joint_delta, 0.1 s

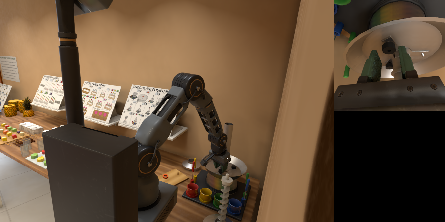R joints 28 34 113 4 14 -6, 484 -218 161, 29 -13 -95, 42 91 0, 35. Torso joints 580. Base. Camera -481 -359 727, 86 42 -28, 44 -90 4

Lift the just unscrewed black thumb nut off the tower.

R499518495502487499500 B500500500
